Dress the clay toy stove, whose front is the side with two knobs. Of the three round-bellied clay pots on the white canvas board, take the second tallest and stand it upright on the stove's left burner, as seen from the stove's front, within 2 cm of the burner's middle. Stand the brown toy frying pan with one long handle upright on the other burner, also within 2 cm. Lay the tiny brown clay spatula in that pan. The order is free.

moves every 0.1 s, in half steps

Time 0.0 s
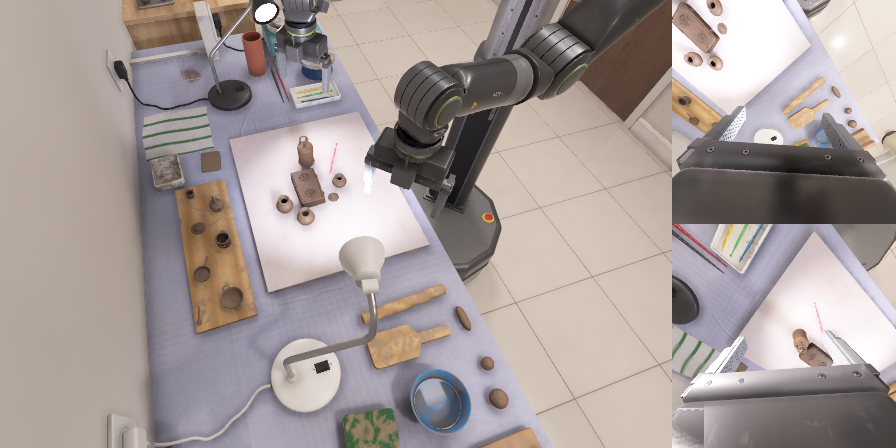C556 R486653458500600500589500454110e500599530 L533632351500600500589500454110e592592392

R503498500500500500497 L504498501
R501502490500498500500 L514498497
R504510473500492500491 L530498487
R505518451500486500500 L551500478
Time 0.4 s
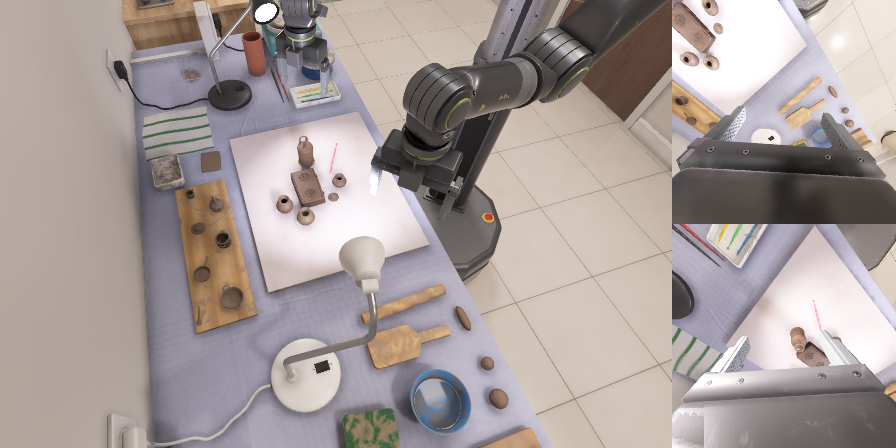C556 R486655454500600500591500458101e502603527 L537632349500600500589500454110e593594392

R505526431500482500494 L572502471
R505532417499480501500 L586506471494500503500
R505536408500476503493 L593512478487500507500
R505538408501476501500 L598516488483500508500
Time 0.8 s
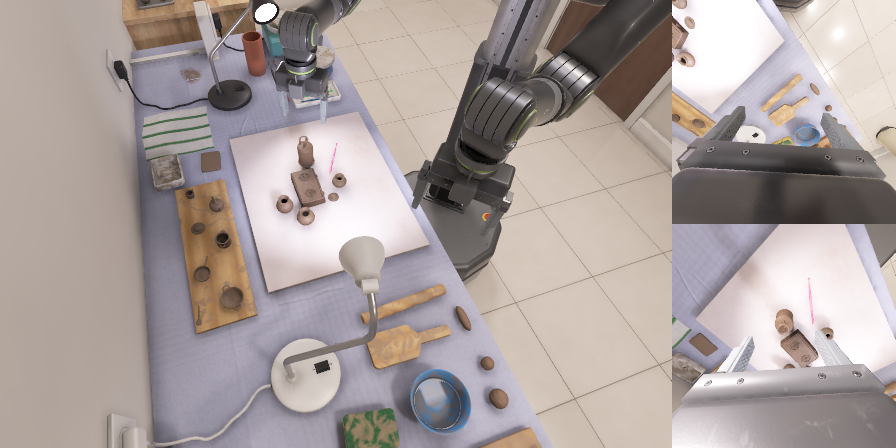C556 R486663435500600500597500474088e510620506 L555635343496600494589501454110e603606394

R505536408500476500493 L599518492482500507500
R503536407499476501500 L599518495480500508500
R502538405499476501493 L599518492482500510500
R503536407499474501500 L599520492482500510500
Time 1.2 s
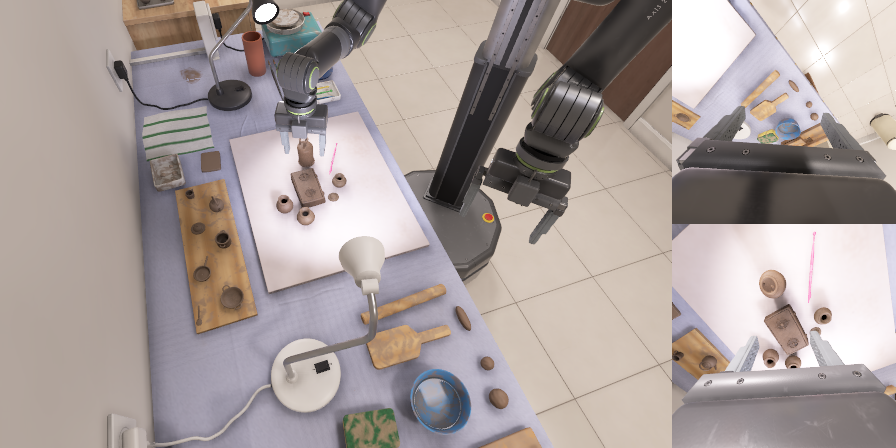C556 R487672414501600500600499493074e517627482 L577639341489597479589501454110e617620405

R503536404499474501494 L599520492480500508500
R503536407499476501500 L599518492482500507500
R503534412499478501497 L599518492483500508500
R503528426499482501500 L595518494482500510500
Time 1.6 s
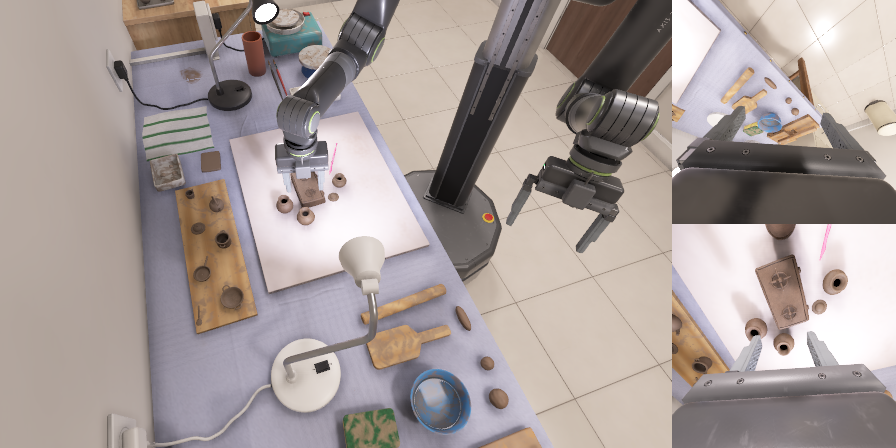C556 R487681393501600500599499511065e520625461 L599643339482592466589500454110e636630412

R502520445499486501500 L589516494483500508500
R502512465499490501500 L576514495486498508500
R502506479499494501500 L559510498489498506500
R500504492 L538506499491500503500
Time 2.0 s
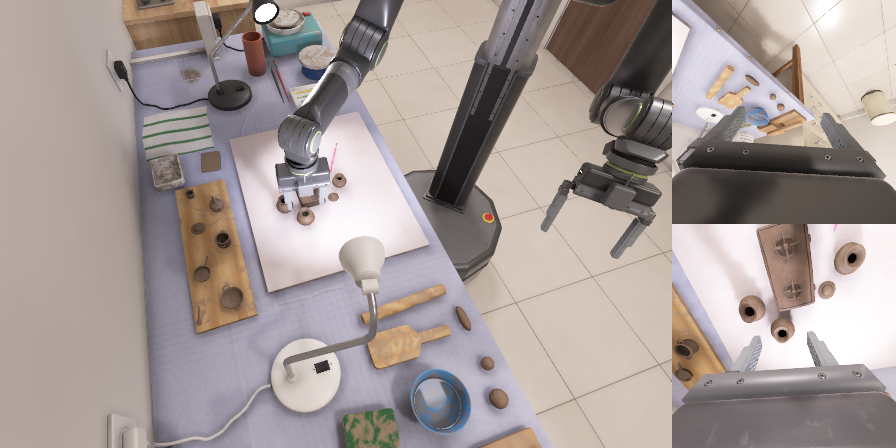C556 R487683386500600500598500518065e521622451 L614646338478587457589500454110e657634417

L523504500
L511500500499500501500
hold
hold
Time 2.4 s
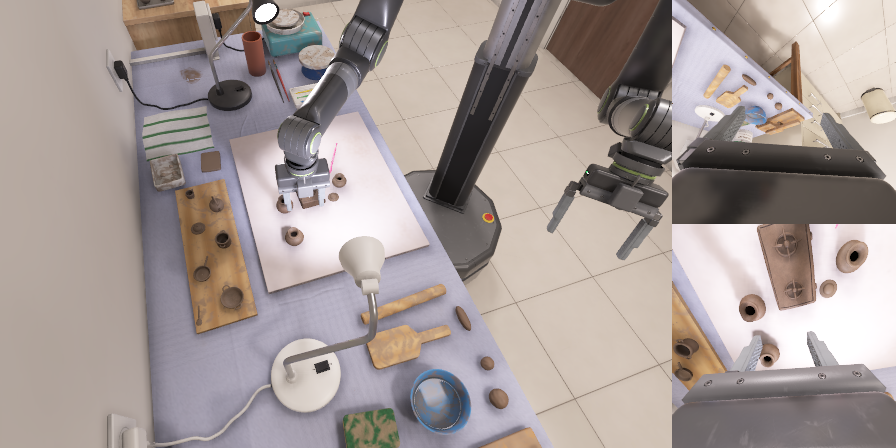C556 R487684386500600500598500518065e521621451 L616646338477587456589500454110e662634417

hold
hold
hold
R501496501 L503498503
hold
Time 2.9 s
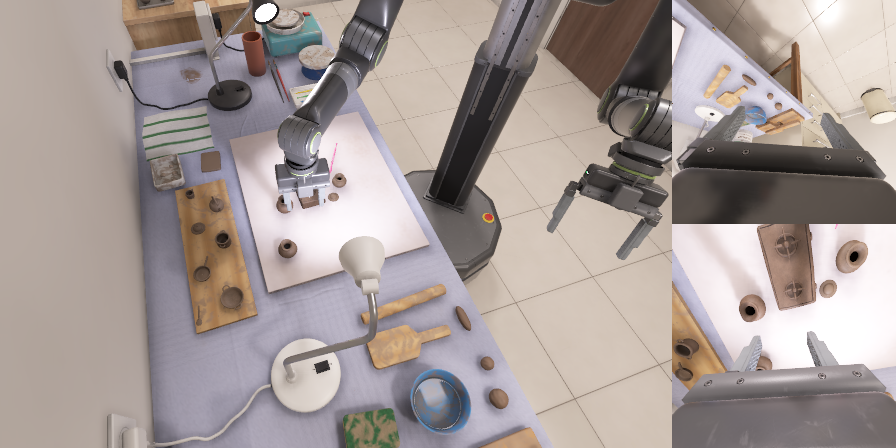C556 R487684386500600500598500518065e521621451 L616646338477587456589500454110e662634418

hold
hold
R497498494496504499500
R493498484492508500500
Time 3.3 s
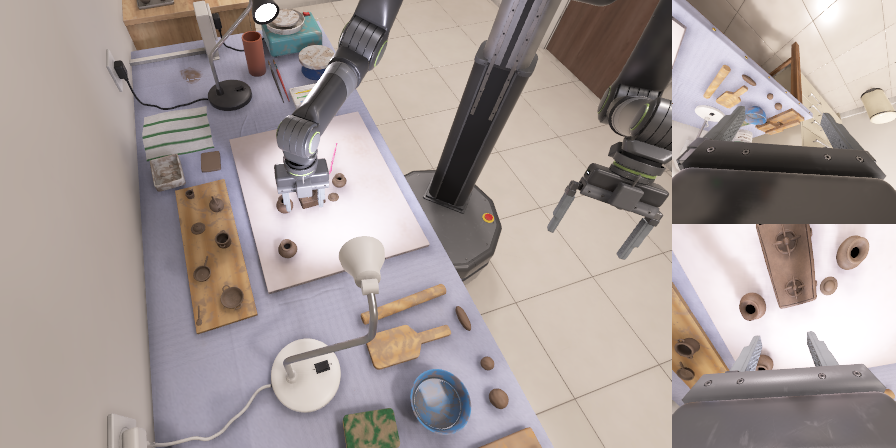C556 R487683385500600498599500515065e520621451 L616646338477587456589500454110e662634418

R489498474486512500500
R488500465482516501500
R485500459479520501500
R485498456477522500500
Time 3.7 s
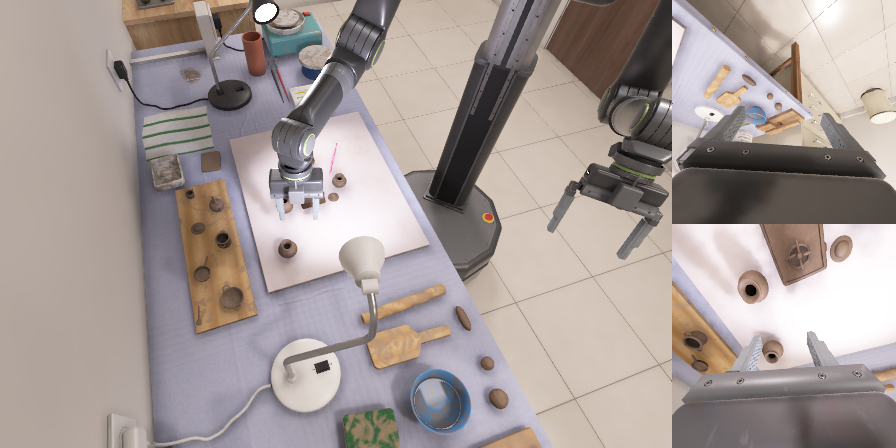C556 R483684376498599484600502502065e519620450 L616646338477587456589500454110e662634418

R480498455475522500500
R481498455475522500500
R483498460479520501500
R486498463480516503500
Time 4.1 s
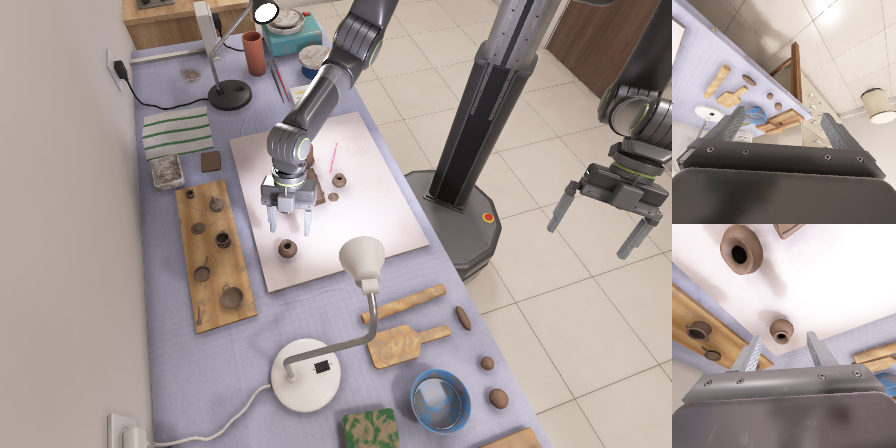C556 R479684366494594468599501486065e517618448 L616646338477587456589500454110e662634418

R490498470484512501500
R493496482489510500500
R496496490492508500500
R499498496
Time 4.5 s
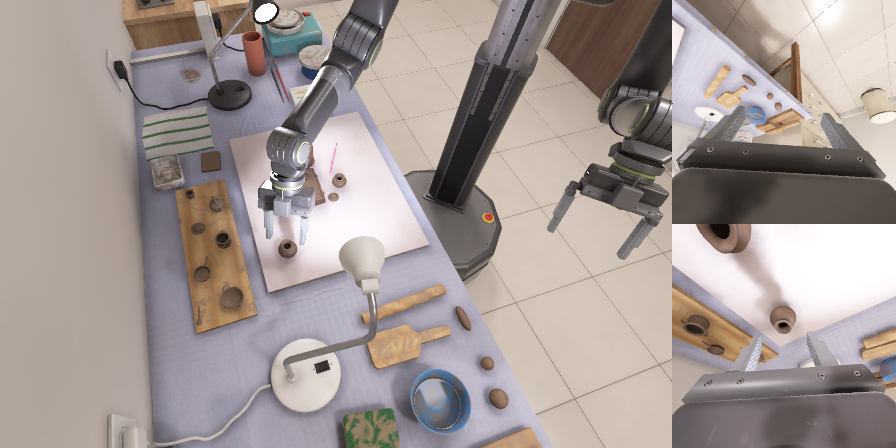C556 R477684362492592461598500479065e517617446 L616646338477587456589500454110e662634418

R500500500
hold
R501498501
hold
R501500501
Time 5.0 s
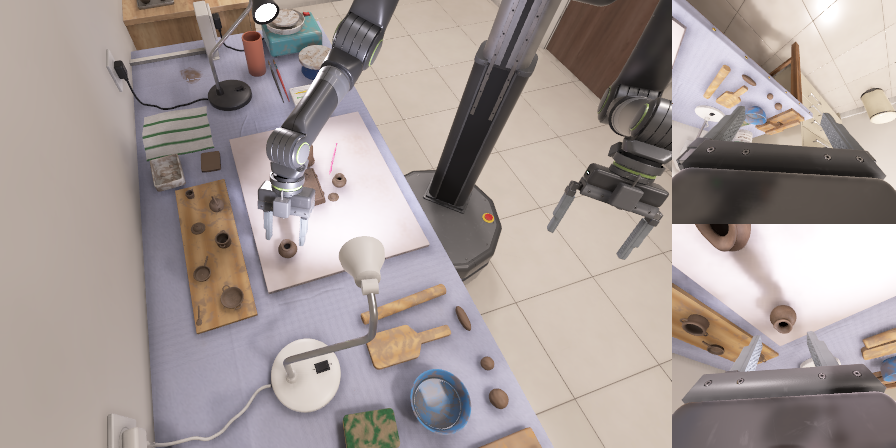C556 R477684362491592461598500479065e517617446 L616646338477587456589500454110e662634418

R503514503
R503530503499500501497
R503540503
R503542503500500500490
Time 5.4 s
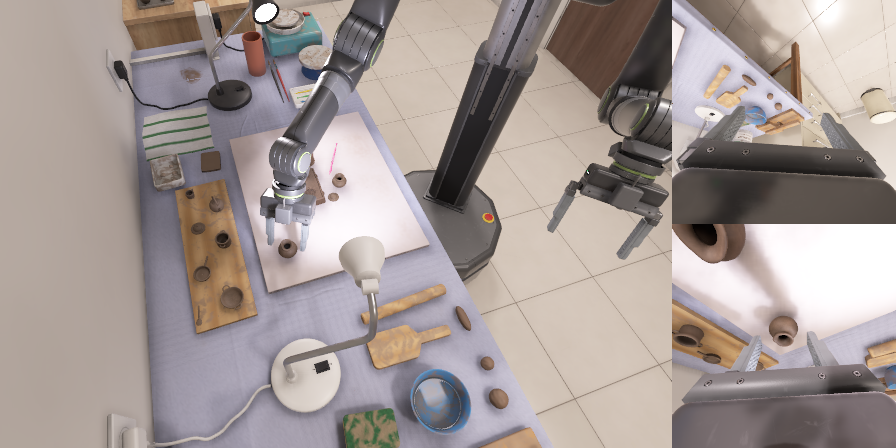C556 R477692362491591460598500479065e517616444 L616646338477587456589500454110e662634418

R503534503
R503524503
R500510503
R501500504
